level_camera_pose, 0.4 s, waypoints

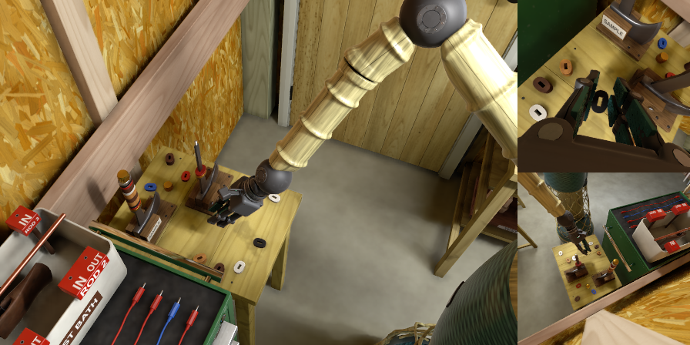R -102 1114 628, -61 79 -1, -1 0 100, 25. Camera 1215, 0 82 57, 100 0 0
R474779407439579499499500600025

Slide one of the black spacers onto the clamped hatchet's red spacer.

R469754411447580471452500588019
